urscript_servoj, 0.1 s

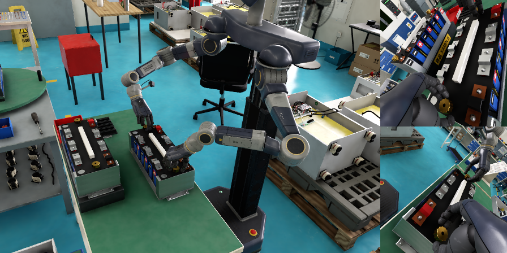R joints 53 64 -92 79 102 -73 -79, 453 -168 137, 0 2 -100, -16 99 2, 33, tips 15 23 124, 24 71 126, 7 71 126, -10 40 66, -21 39 60. L joints 70 58 -103 105 57 -51 -2, 447 169 135, -1 1 -100, -75 66 1, 33, tips 15 -22 124, 24 -71 125, 7 -71 126, -10 -40 66, -21 -39 59. Torso joints 678. Base. Camera 869 1011 962, -41 -73 -55, -89 46 6
servoj([0.9232, 1.1167, -1.5991, 1.3799, 1.7786, -1.2765, -1.3796]) # right
rq_move(167) # right
set_thumb([0.015, 0.023, 0.124]) # right
set_index([0.024, 0.071, 0.126]) # right
set_middle([0.007, 0.071, 0.126]) # right
set_ring([-0.010, 0.040, 0.066]) # right
set_little([-0.021, 0.039, 0.060]) # right
servoj([1.2184, 1.0205, -1.7899, 1.8389, 1.0006, -0.8938, -0.0347]) # left
rq_move(167) # left
set_thumb([0.015, -0.022, 0.124]) # left
set_index([0.024, -0.071, 0.125]) # left
set_middle([0.007, -0.071, 0.126]) # left
set_ring([-0.010, -0.040, 0.066]) # left
set_little([-0.021, -0.039, 0.059]) # left
set_torso([0.678])
set_base([0.000, 0.000, 0.0000])

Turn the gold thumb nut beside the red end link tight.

servoj([0.7652, 1.1564, -1.5713, 1.2148, 1.8423, -1.4812, -1.7171]) # right
rq_move(168) # right
servoj([1.2333, 0.8576, -1.7822, 1.9350, 0.5606, -1.0769, 0.4694]) # left
rq_move(168) # left
set_index([0.024, -0.070, 0.125]) # left
set_little([-0.022, -0.039, 0.059]) # left
set_base([0.000, 0.000, 0.0001])
